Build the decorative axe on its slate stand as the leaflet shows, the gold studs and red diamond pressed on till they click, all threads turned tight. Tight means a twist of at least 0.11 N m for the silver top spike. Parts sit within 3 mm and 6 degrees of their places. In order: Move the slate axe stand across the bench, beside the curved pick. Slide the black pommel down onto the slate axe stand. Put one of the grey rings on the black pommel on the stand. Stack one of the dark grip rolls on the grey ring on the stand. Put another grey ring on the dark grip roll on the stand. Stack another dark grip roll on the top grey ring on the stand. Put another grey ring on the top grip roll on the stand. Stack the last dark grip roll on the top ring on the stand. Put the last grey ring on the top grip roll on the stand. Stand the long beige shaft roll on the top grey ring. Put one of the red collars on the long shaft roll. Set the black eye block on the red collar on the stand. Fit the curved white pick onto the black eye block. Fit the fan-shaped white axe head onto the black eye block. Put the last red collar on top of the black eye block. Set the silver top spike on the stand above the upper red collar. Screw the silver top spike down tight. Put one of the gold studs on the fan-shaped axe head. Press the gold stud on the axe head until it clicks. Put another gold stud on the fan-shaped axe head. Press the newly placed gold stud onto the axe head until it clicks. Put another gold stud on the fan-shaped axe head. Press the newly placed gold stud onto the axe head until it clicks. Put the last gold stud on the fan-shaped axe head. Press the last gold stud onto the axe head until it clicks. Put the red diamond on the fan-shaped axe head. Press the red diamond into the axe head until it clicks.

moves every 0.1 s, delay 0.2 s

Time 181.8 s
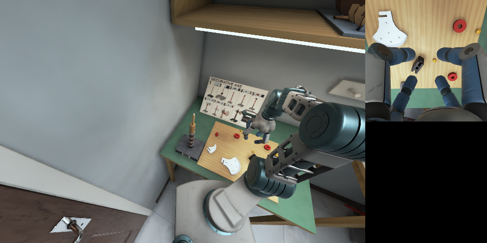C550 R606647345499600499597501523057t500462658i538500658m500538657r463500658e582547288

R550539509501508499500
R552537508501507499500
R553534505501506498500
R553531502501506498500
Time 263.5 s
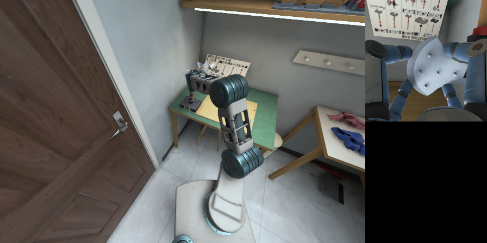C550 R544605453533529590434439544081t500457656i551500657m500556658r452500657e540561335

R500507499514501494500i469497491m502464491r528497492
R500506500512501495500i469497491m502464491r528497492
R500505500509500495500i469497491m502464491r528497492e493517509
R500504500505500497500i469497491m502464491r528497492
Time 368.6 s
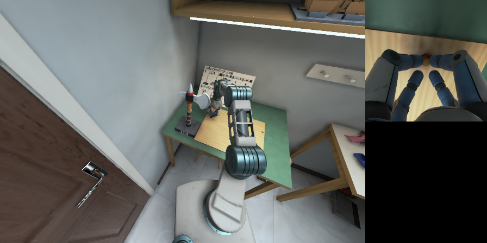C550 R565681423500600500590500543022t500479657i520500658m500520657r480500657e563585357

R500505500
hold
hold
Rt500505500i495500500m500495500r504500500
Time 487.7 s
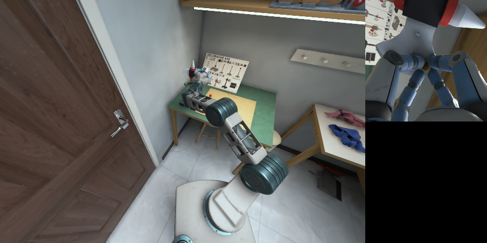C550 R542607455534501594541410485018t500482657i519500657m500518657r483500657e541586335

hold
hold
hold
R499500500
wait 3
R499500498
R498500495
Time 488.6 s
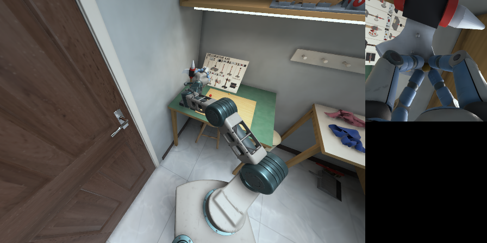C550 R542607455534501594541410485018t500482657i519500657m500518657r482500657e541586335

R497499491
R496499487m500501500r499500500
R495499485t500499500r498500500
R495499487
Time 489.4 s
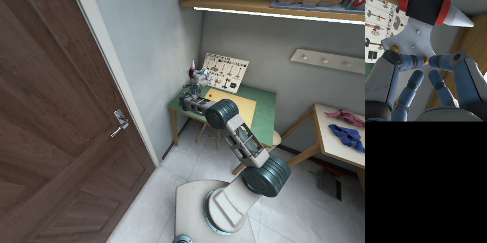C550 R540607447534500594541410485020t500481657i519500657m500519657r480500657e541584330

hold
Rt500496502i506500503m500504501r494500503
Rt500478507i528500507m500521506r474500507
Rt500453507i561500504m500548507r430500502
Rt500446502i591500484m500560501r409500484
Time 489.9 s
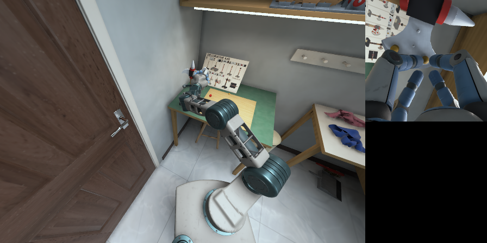C550 R540607447534501594541410485031t500475659i527500660m500525659r474500660e540584330

Rt500450495i578500476m500556495r429500481
Rt500467493r461500482
Ri520500485r486500491
Ri508500493m500506497r488500491
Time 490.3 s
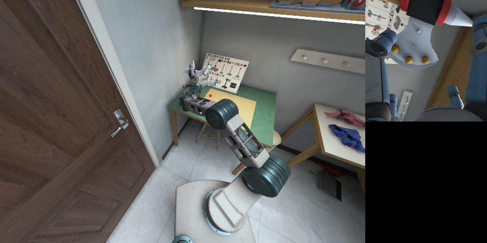C550 R540607447534501594541410485156t500413660i615500646m500587660r389500648e540584330

Ri504500496r490500492
R502501501499497503500t500512499m500489499
R505504501498492508500t500512500
R510505500497486515500t500511500m500489500
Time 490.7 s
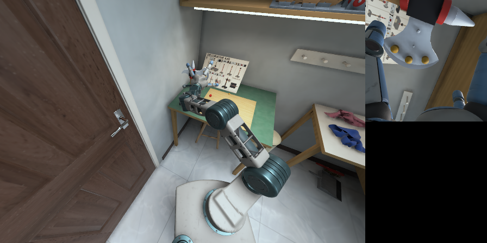C550 R540607448533502594543411487161t500409658i623500639m500591658r377500640e542583330

R513506501496480521500t500511500m500489500e549480476
R515504501495477524500t500511500m500488500e555481477
R516501502495476525500t500511500m500489500e556482483
R516498502494476526500t500510500m500489500e554487492
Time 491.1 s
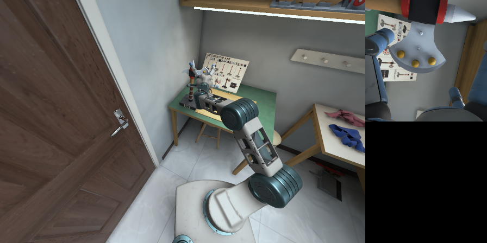C550 R544609448508512599566425504132t500425658i624500638m500576658r376500638e558575322

R517497503494476526500t500511500m500489500
R519494503494476526500t500511500m500489500
R521493504493477526500t500511500m500489500
R523494504491477526500t500511500m500489500
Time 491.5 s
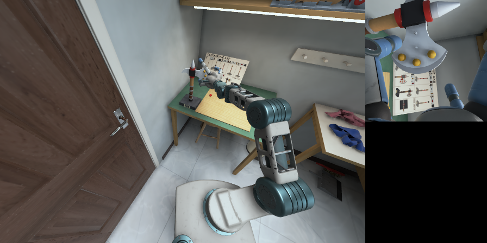C550 R549608450471515595583455533106t500438658i624500638m500563658r376500638e579573322

R523494503490478525500t500512500m500488500
R522496501491481521500t500512500m500488500
R517497500493485516500t500513500m500488500
R510499499495490510500t500513500m500487500
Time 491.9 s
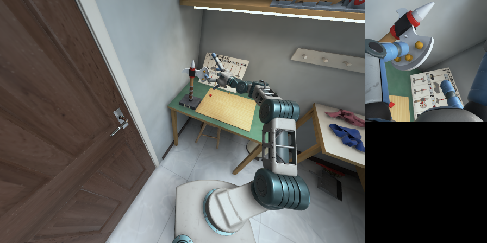C550 R558606450441511580580490560079t500452658i624500638m500550658r376500638e595583332

R504500499498495505500t500508500m500487500
Rt500506500m500493500
Rt500504499m500494499
Rt500504499i499500501m500496499
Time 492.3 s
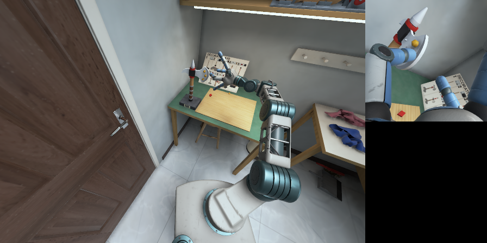C550 R560605450434509574574500567053t500465658i624500638m500536658r376500638e600589338

R499500500t500501500i501500500m500499500
R495500501500499500500t500504499i499500501m500495499
R491501503500497500500t500507498i495500505m500490497r503500503
R485501505500496500500t500499500i500500499m500499500r500500499
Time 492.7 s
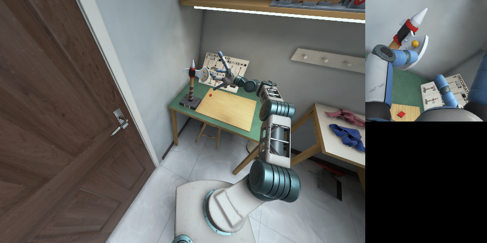C550 R560605450433508574574500567047t500468657i624500638m500534657r376500638e599589338

R482501507500495500500t500497501i501500499
R480500507500495500500
R480502506500495500500
R481501504500495500500
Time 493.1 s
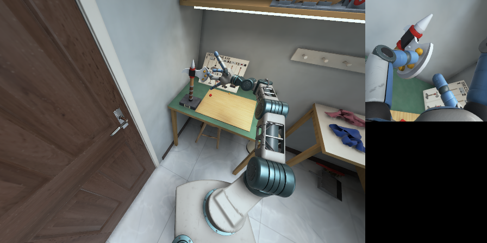C550 R553606452428509569569500572045t500468657i623500639m500532657r376500638e597592344

R482500501500495500500
R485500500
R489500499501498500500
R494499499
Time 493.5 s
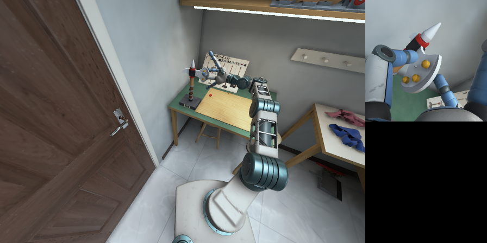C550 R545606453424509565565500576046t500468658i624500638m500532657r376500638e593594348

R498500500500499500500
hold
R500500500t500506500m500495500
Rt500512500m500489500
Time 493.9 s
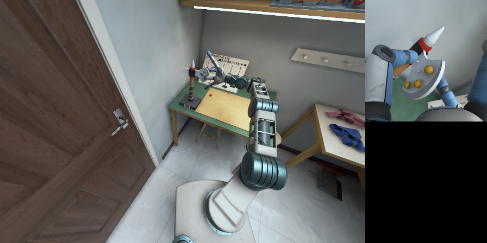C550 R543606453423509563564500577046t500468658i624500638m500532657r376500638e593595348

Rt500512500m500488500
Rt500513500m500488500
Rt500506500m500489500
Rm500498500
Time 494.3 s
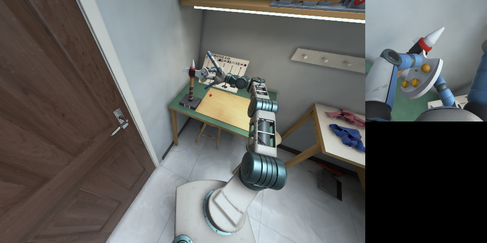C550 R543606453423509564564500577022t500481658i624500638m500521658r376500638e593595349

Rt500506496i498500501m500490494r501500501
Rt500515491i494500505m500479486r504500503
Rt500521486i493500506m500468478r507500506
Rt500524485i493500505m500464475r507500506
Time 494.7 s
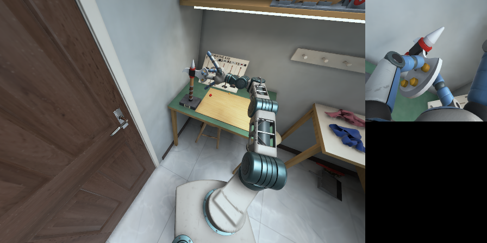C550 R543606453423509563564500577018t500483657i622500640m500519657r377500639e593595349

Ri493500505m500464475r507500505
Ri493500505m500464475r507500505
Ri493500505r507500505
Ri493500505r507500505
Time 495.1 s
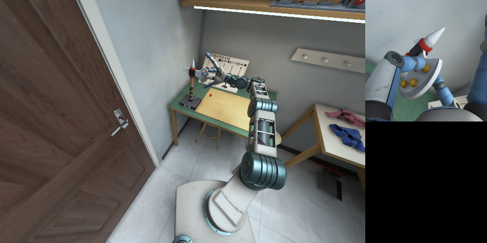C550 R543606453423509563564500577015t500485656i613500646m500518656r386500646e593595349

Ri493500504r507500505
Ri493500504r507500504
Ri492500504r506500503
Rr504500502
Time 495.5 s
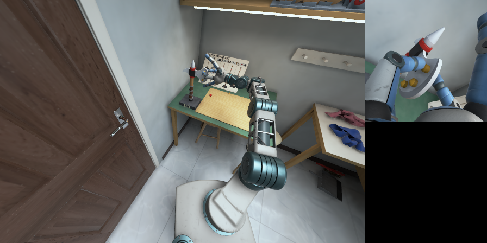C550 R543606453423509563564500577015t500485656i605500651m500518656r394500652e593595349

Ri495500503r505500503
Ri496500502r505500503
Rm500464474r504500502
Rr501500500
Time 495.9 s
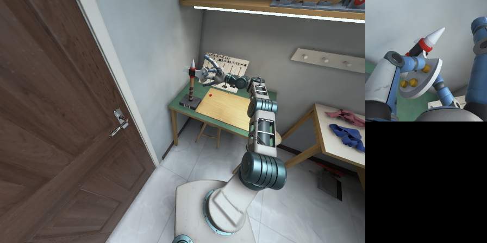C550 R543606453423509563564500577015t500485656i599500655m500518656r400500655e593595349

hold
Rr501500500
hold
hold
hold
hold
hold
hold
hold
hold
hold
hold
Rt500522487
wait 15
Rm500464473
hold
hold
hold
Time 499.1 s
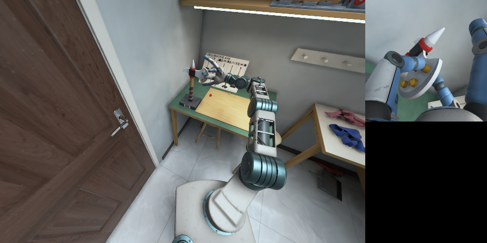C550 R543606453423509563564500577015t500484656i597500656m500518656r402500656e593595349

Rt500522487
hold
hold
hold
hold
hold
hold
hold
hold
hold
Rm500464473
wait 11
Rt500521487
hold
hold
hold
hold
hold
hold
hold
hold
hold
hold
Rt500511494m500480488
Rt500501500m500501500
Rt500498500m500502500
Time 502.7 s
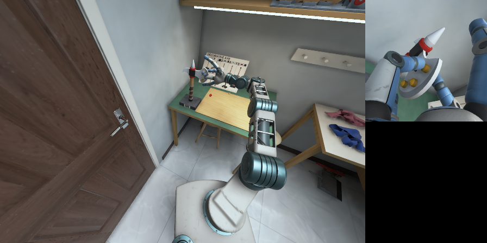C550 R543606453423509563564500577016t500484656i597500656m500518656r402500656e593595349

Rt500496500m500504500
Rt500488500i508500496m500509500r492500496
Rt500487500i514500492m500511500r485500492
Rt500491501i519500489m500508501r485500491
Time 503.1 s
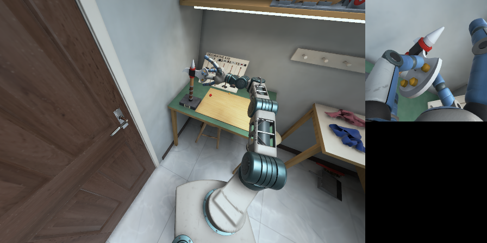C550 R544606453423509564564500577026t500479657i598500655m500523657r401500655e593595349

Ri515500490r486500490
R501500499i511500492r487500490
R504500498i509500493r490500492e503502497
R510499494e508503496
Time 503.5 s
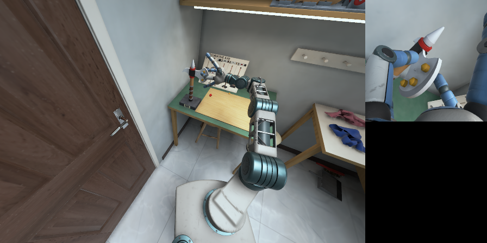C550 R544606453423509564564500577043t500469657i617500644m500531657r384500644e593595348

R520499489i505500496r496500497
R527501485499501498500t500505500m500495500
R531505484498502494500
R531512485495503487500t500505500m500495500
